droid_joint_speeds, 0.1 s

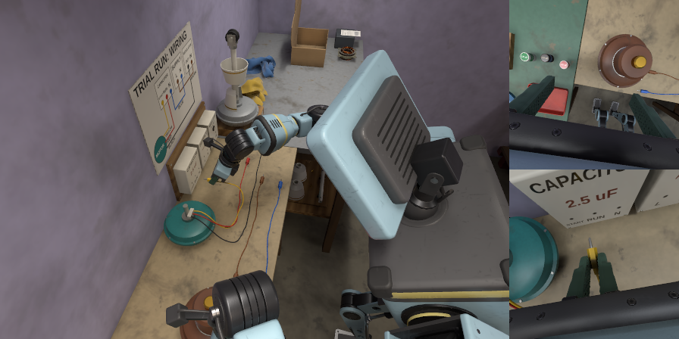R joints 106 42 -74 91 59 -77 47, 663 -252 88, 49 0 -87, 1 -100 0, 13. L joints 149 61 -87 115 104 -102 55, 453 295 298, 25 0 -97, -1 -100 -1, 110. Torso joints 378. Base. Camera 346 452 922, 16 -67 -72, -98 -22 -2

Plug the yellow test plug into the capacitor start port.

[0.01, -0.23, -0.01, -0.27, -0.04, 0.03, -0.04, 1.00, 0.00, 0.00, 0.00, 0.00, 0.00, 0.00, 0.00, 0.00, 0.000, 0.000, 0.000, 0.00]
